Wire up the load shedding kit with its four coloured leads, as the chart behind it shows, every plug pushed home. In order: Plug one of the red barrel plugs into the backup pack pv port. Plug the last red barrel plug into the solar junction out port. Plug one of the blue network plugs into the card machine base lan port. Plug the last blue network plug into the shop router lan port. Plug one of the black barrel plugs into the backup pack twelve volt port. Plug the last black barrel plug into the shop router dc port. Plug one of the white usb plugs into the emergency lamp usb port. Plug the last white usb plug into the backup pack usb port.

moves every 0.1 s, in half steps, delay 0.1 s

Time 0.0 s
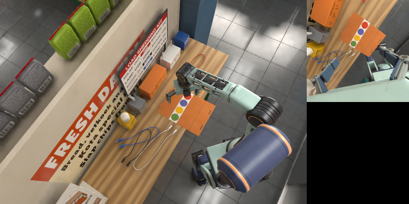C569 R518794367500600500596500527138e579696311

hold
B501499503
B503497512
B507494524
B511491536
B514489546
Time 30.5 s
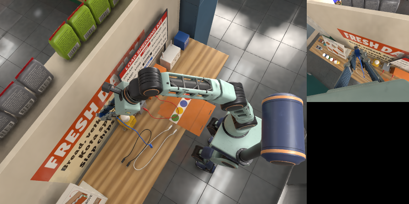C569 R439703315434575492487500599015e556701329

hold
hold
hold
hold
hold
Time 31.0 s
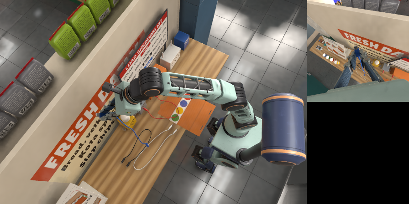C569 R439702315434575492487500599015e556701329

hold
hold
hold
hold
hold
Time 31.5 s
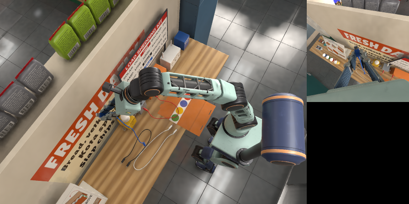C569 R439702315434575492487500599015e556701329

hold
hold
hold
hold
hold
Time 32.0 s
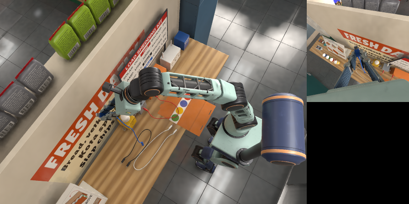C569 R439702315434575492487500599015e556701329

hold
hold
hold
hold
hold
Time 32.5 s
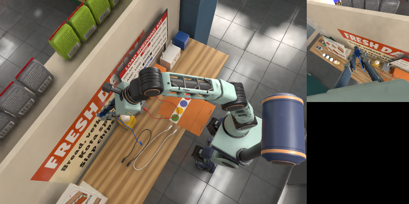C569 R439702315434575492487500599015e556701329

hold
hold
hold
hold
hold
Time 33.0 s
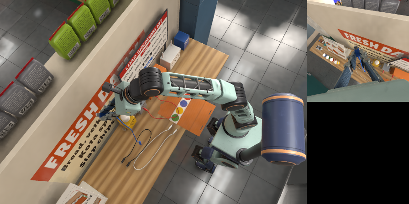C569 R439702315434575492487500599015e556701329

hold
hold
hold
hold
hold
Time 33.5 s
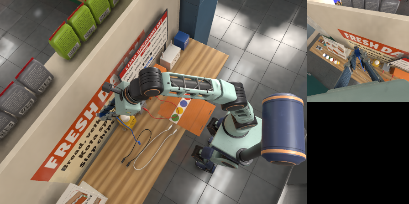C569 R439702315434575492487500599015e556701329

hold
hold
hold
hold
hold
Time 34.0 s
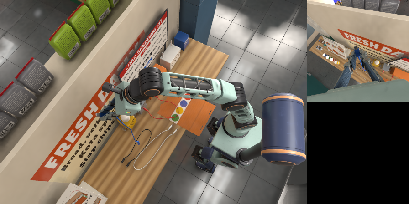C569 R439702315434575492487500599015e556701329

hold
hold
hold
hold
hold
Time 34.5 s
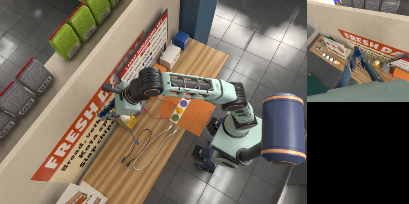C569 R439702315434575492487500599015e556701329

hold
hold
hold
hold
hold
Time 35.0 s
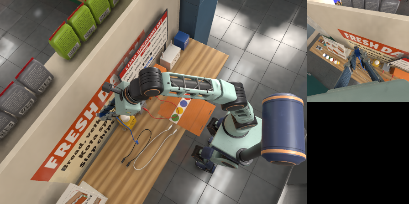C569 R439702315434575492487500599015e556701329

hold
hold
hold
hold
hold
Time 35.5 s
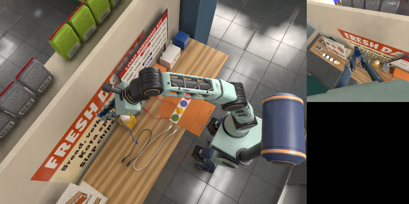C569 R439702315434575492487500599015e556701329

hold
hold
hold
hold
hold
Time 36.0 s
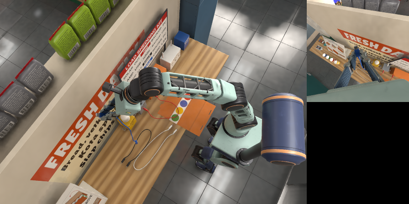C569 R439702315434575492487500599015e556701329

hold
hold
R505500506500500498500
R509500511500502498500
R512500519500504496500
R517500524501504494500
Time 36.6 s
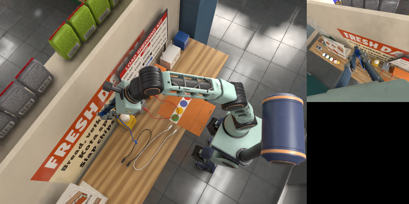C569 R440703317435576492488500599015e557701329

R522502532501506492500
R528502539501508492500
R535500549501510492500
R540500556501512490500
R543502564499514490500
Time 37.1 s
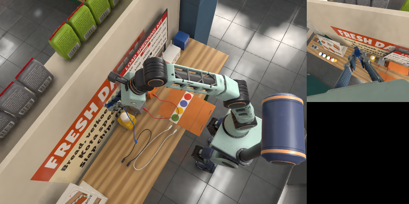C569 R447703327440580497495500600015e560699332

R546504574499516488500
R553502579501518488500
R557502584501520488500
R560502590501522488500
R560502594499522488500
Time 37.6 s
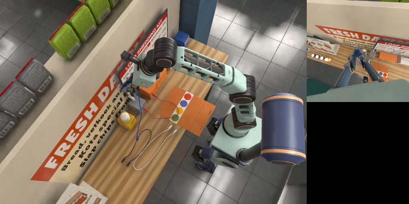C569 R461703348449586506512500599015e567697336

R558504594499524490500
R558504594499524492500
R558502592499524494500
R558504592499526494500
R556504593499526494500
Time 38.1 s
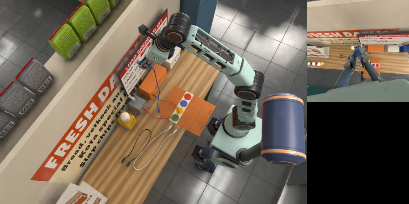C569 R476704371456589514531500595015e572696339

R556502593500526496500
R558502594500526498500
R558504594500526498500
R558506592500526498500
R558510590500526498500
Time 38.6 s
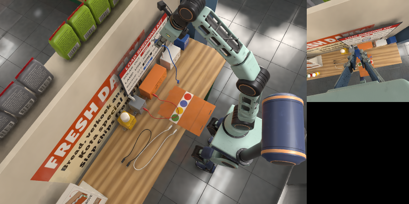C569 R493705400464590523555501584015e575696343

R562512588500528498500
R561514586500526496500
R561518584500526496500
R563524584500526496500
R565526578500524496500
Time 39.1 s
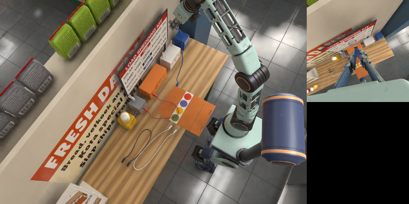C569 R510709423473592529574500568015e575696348

R564528574498522498500e493504513
R562530568498522498500
R555528561498520496500
R552526553498518496500
R545526547496516496500
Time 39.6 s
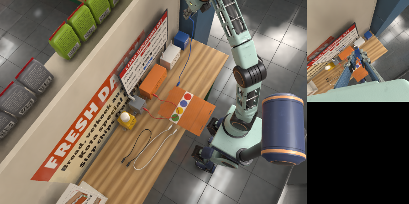C569 R527717442481593531586500552015e573698352

R538524538496512496500
R534522533498510498500
R529518525500508498500
R522512520500508498500
R516510516
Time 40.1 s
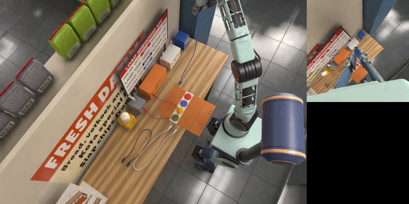C569 R536723451486594530590500543015e571699357

R509506511500504500500
R504502504
R500500500500500500500
hold
R500500500
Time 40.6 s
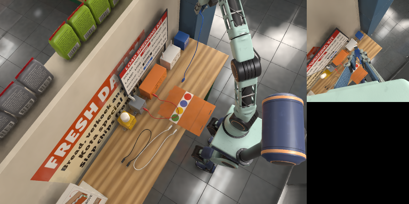C569 R538724453487594531591500541015e571699357

hold
R502504500498500500500
R506514499496498498500
R514530499494496497500
R524548497492494497500
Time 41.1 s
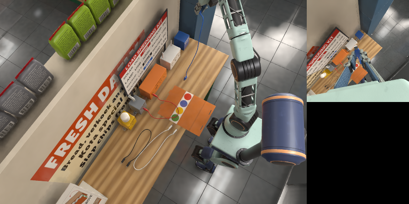C569 R539725453487595529591500541015e571699358

R534562496489492495500
R540574498487490493500
R540582496485490492500
R542586496485490492500
R544586495485490492500
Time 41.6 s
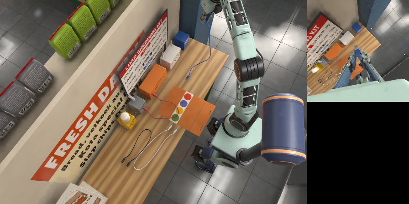C569 R548743452490598518587500548015e574698357

R544584495487490491500
R542584498487490489500
R540584500489490489500
R535588504489490491500
R530590513493490495500
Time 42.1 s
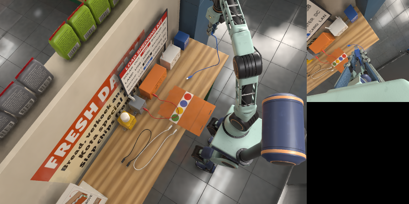C569 R559766451497600504582500557015e573700360

R520590522496488496500
R513594529498488498500
R506596536500488500500
R502596538502486500500
R496594539502486500500e473532547
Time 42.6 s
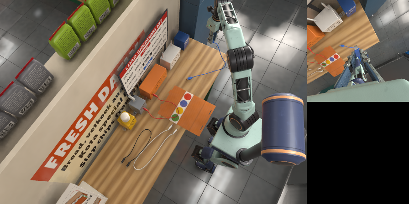C569 R565792457500600499576501565015e568705371

R492594541502488500500
R487594544502486500500
R483592544502486500500
R477590545504486502500
R471588547504486502500
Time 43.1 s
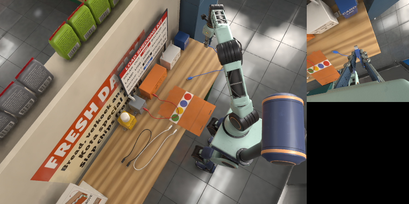C569 R562818468500600499567501575015e562716386

R465582548502486500500
R457580549502488500500
R451574548502488502500
R451562546502488502500
R452550541502490502500
